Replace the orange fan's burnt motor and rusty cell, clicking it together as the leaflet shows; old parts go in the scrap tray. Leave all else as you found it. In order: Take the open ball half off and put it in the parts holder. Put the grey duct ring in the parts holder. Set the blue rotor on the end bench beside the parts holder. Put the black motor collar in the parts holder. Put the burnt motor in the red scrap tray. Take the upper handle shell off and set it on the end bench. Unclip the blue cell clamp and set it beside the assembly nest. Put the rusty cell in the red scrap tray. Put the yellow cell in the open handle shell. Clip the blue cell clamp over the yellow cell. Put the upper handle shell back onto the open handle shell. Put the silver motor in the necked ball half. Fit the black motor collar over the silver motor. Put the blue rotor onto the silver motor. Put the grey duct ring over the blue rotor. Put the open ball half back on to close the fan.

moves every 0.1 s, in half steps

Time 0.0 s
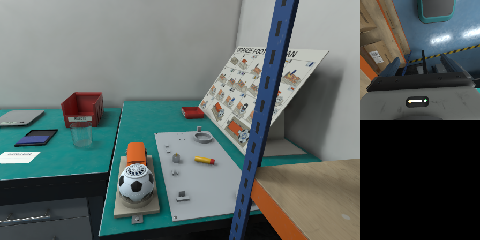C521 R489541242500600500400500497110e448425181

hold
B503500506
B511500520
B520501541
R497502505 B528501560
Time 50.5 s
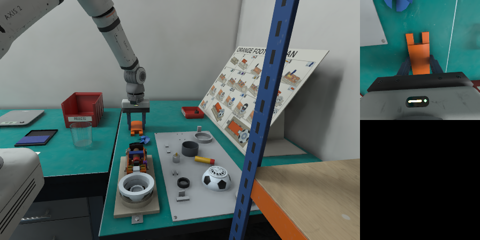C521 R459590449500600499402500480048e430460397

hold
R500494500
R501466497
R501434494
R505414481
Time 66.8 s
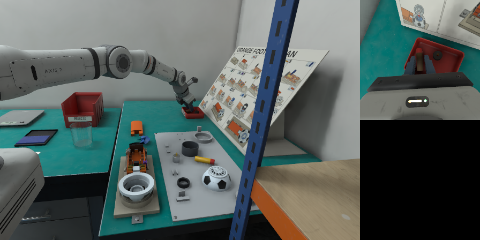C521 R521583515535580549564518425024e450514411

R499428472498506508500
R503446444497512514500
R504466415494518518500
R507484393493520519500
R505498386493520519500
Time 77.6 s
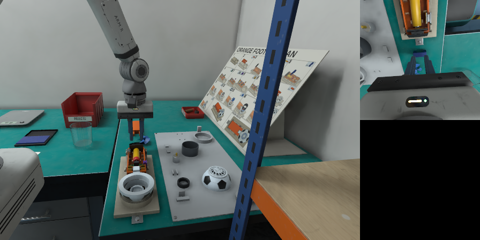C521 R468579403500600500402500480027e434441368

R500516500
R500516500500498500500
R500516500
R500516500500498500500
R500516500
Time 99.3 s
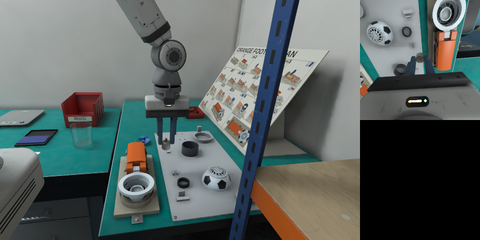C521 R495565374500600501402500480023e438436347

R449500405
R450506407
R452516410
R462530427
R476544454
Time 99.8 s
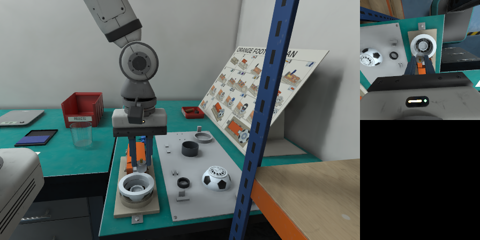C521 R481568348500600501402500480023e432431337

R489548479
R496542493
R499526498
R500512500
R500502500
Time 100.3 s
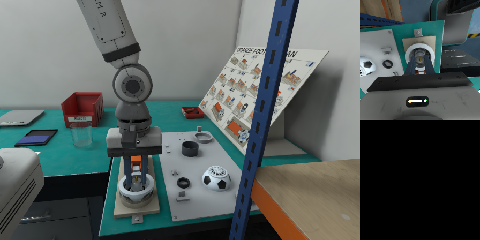C521 R480577345500600500402500480023e440435337

hold
hold
R501502502
R501506502
R501508502
R500510500
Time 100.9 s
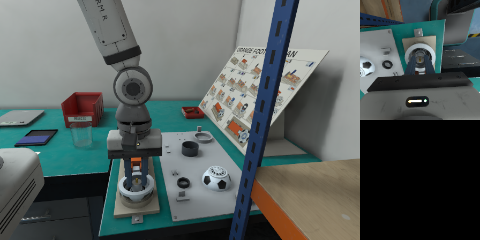C521 R480578346500600500402500480023e441435337

R500510500
R500510500
R500506500
hold
hold
R500500500500500500510
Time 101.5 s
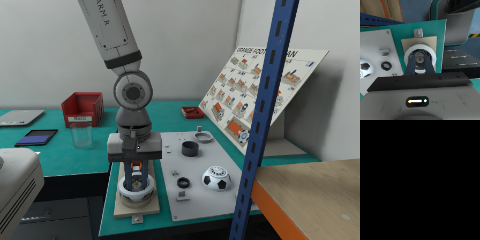C521 R480580346500600500402500480023e443436338

R500500500500500500508
hold
hold
R500496500
R500474500
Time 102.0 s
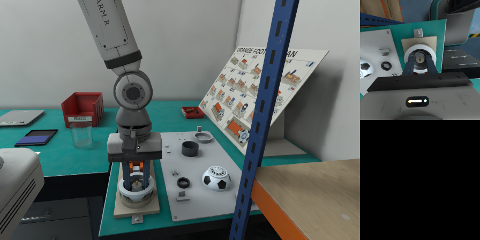C521 R480580345500600500402500480031e443436338

R505450504
R526446515
R549460526
R576478540
R590492548
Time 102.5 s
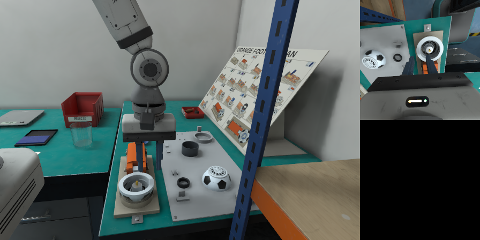C521 R489570350500600500402500480031e438434338

R594506550
R587518545
R562530532
R535538518
R514532508
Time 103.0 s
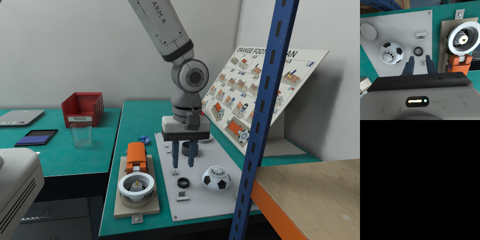C521 R507574360499600500402499480031e452444344

R504518502
R500506500
hold
hold
R500514500500500500514
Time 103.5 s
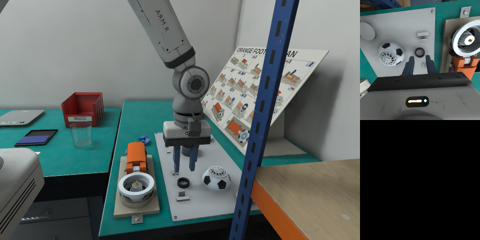C521 R508578361500600500402500480031e454445345

R500528500
R500536500
R500534500
R499530498
R500524500
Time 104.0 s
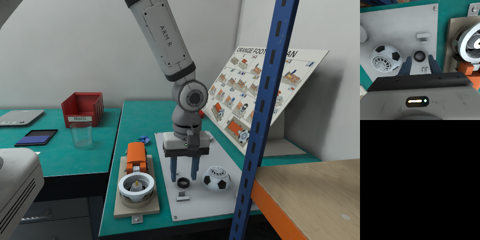C521 R508585361500600500402500480045e459449346

hold
R500504500
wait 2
R500500500500500500460
R500500500500500500460
R500500500500500500460
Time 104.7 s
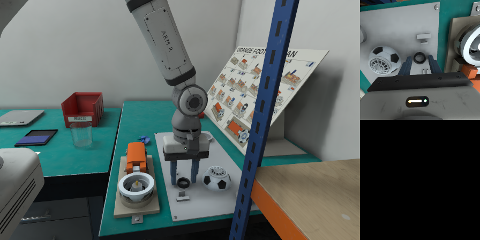C521 R508587360500600500402500480044e460450347

hold
R500498500500500500465
hold
R500484500
R498460501
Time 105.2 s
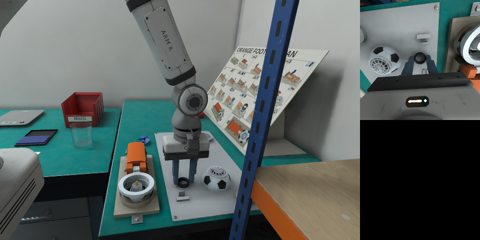C521 R508586360500600500402500480033e459450346

R491434496
R477416489
R458422477
R436444464
R419472456
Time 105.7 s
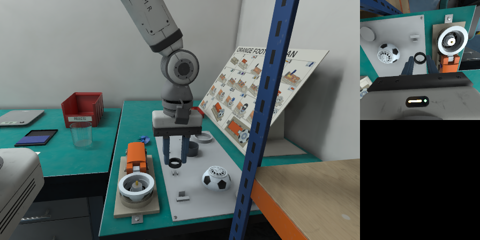C521 R500569356500600500402500480033e444437341

R410492452
R413510455
R428526462
R452534475
R478534488
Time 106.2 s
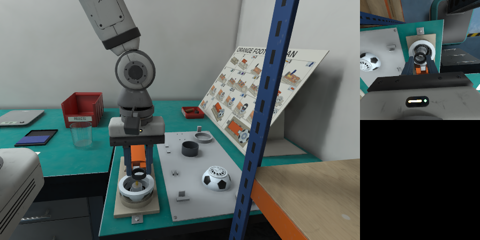C521 R480572346500600500402500480033e435432336

R495526496
hold
hold
hold
hold
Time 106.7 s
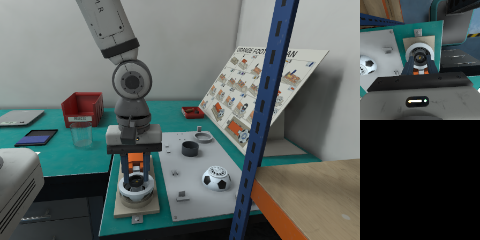C521 R480575345500600500402500480033e438434337

hold
R500504500
R500508500
R500510500
R500510500
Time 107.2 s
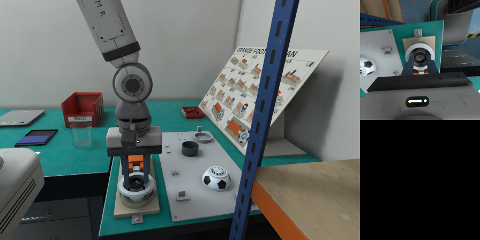C521 R480577345500600500402500480033e439435337

R500510500
R500510500
R500508500
R500508500
R500510500
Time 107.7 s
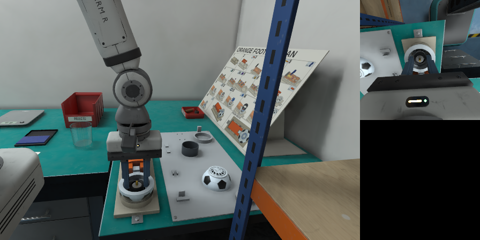C521 R480579345500600500402500480033e442436337

R500510500
hold
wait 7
R500500500500500500510
R501500502500500500503
R501494502
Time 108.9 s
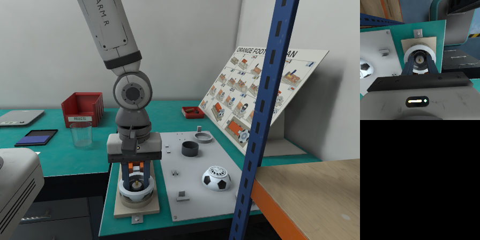C521 R480580345500600500402500480034e443437338

R500472500
R499450506
R494448529
R492460556
R492478582
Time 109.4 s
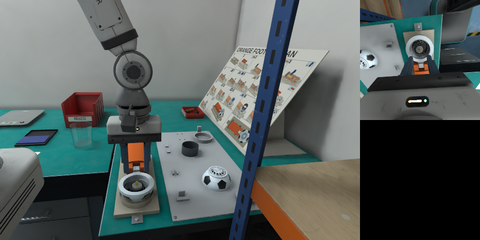C521 R479571349500600500402500480036e433432339

R490490598
R487498604
R486500607
R488500606
R488500606
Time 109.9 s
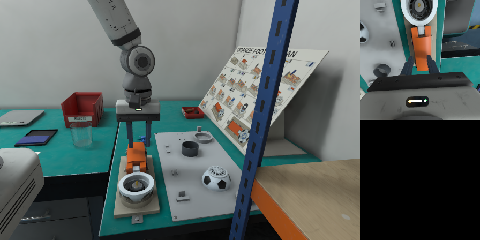C521 R476569375500600499402500480036e431433351

R488500606
R486502607
R486502607
R487504604
R489512601
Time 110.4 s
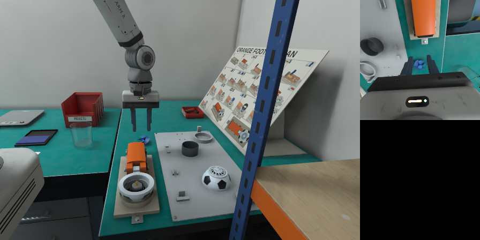C521 R473570402500600499402500480036e431438365

R490520591
R493532565
R496536535
R498530513
R500516504
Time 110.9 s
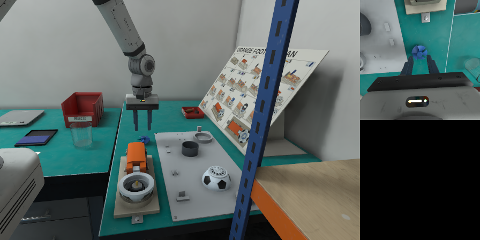C521 R471577419500600499402500480036e434445376

R500506500
hold
hold
R500502500500500500492
R500518500
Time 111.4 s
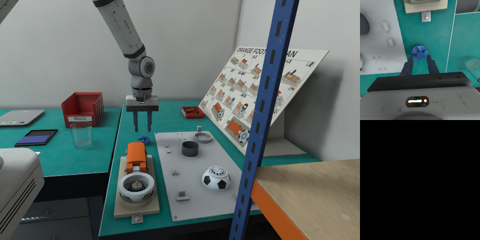C521 R471578419500600500402500480035e434445376

R500534500
R500534500
R500522500
R500510500
hold
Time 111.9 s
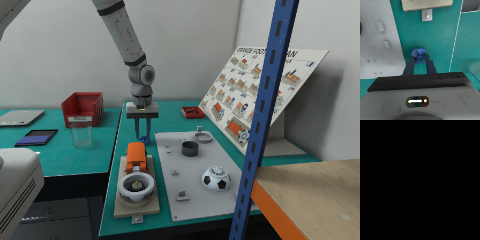C521 R471584419500600500402500480028e437449379

hold
hold
R500500500500500500472
hold
hold
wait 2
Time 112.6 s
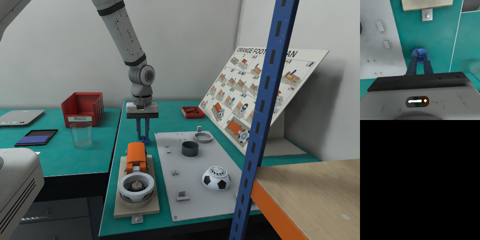C521 R471584419500600500402500480017e437449379

hold
R499484498
R501456497
R503428489
R502410473
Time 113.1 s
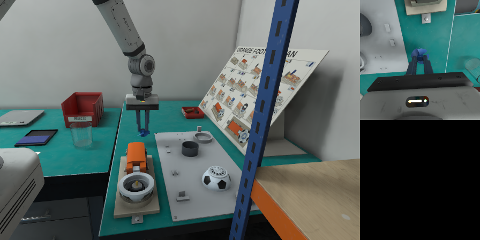C521 R471574418500600500402500480017e434444375

R505418447
R510442421
R514470400
R513488391
R512498387
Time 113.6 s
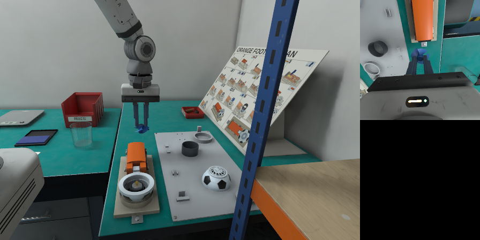C521 R474563395500600501402500480017e428434358

R514502386
R516502385
R514500386
R514500386
R514502386
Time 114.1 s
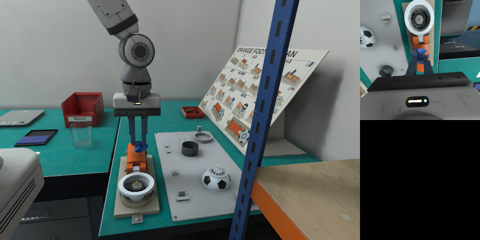C521 R477563365500600501402500480017e427430344

R515508390
R513516398
R510524421
R507528454
R505524481
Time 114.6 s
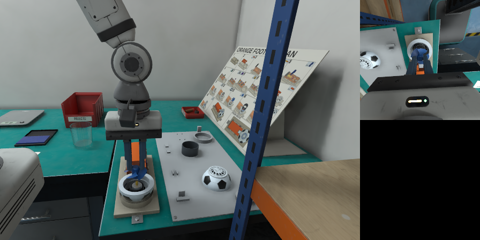C521 R480568346500600500402500480017e431431336

R501512494
hold
R500500500
hold
R501502502
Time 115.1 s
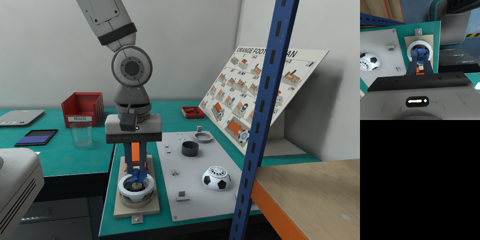C521 R480569345500600500402500480017e432431336

R500506500
R500508500
R500510500
R500510500
R500510500
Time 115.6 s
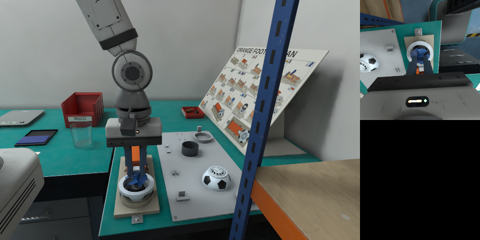C521 R480572346500600500402500480017e434432336

R500508500
hold
hold
hold
R500500500500500500512
hold
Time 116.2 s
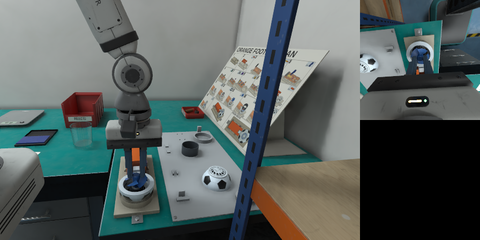C521 R480572346500600500402500480018e435433336

hold
hold
R502490503
R505472511
R516464530
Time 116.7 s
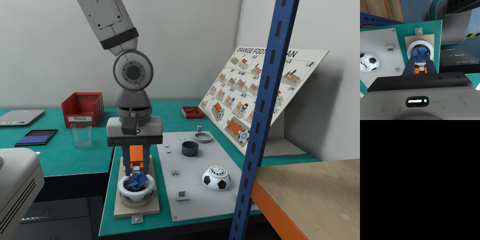C521 R480570346500600500402500480029e433432336

R534472555
R547486577
R554496589
R555498593
R556500595
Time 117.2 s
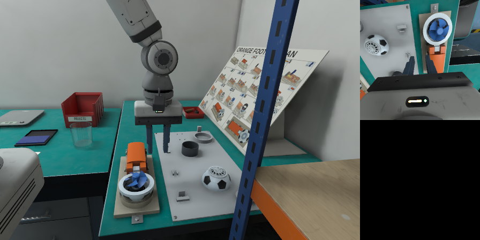C521 R492566365500600500402500480029e438435345

R558500594
R557500592
R557500592
R555504593
R553512590
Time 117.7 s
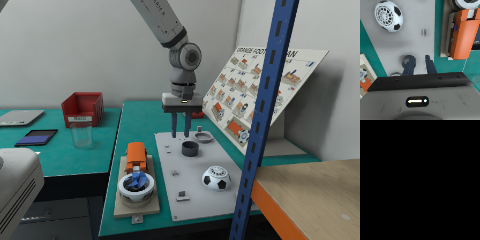C521 R506566390500600500402500480029e447444357

R549526583
R539540563
R523548537
R509542515
R502526503
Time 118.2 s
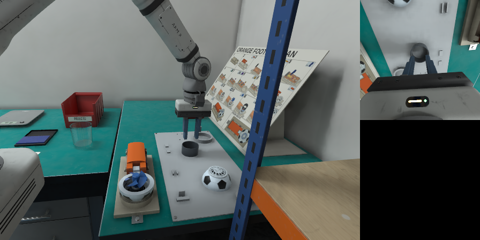C521 R515576404500600500402499480029e456455367

R500512500
hold
hold
hold
R502504499500500500540
R502506499500500500540
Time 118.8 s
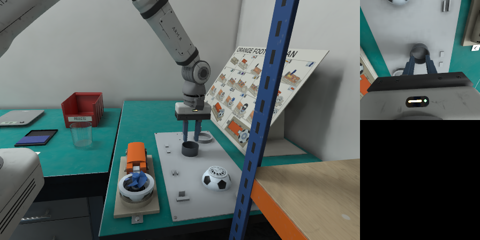C521 R515578404500600500402500480029e457456367

R500508500500500500540
R497508499500500500534
R497508499
R500508500
R503506501
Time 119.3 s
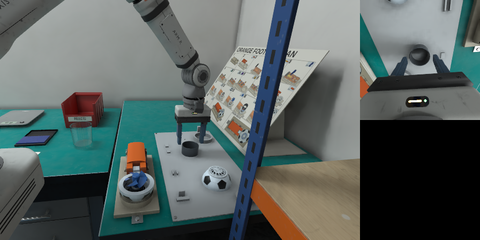C521 R515580404500600500402500480069e458457368

R500508500
R500514500
R500520500
R500522500
R500520500
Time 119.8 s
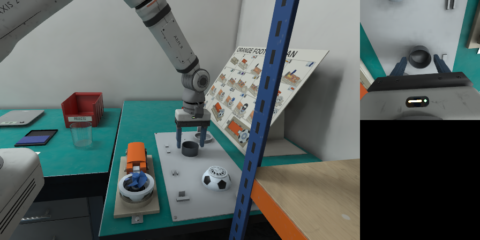C521 R515584404500600500402500480073e459459369

hold
hold
R500500500
hold
R500500500500500500460
R500500500500500500460
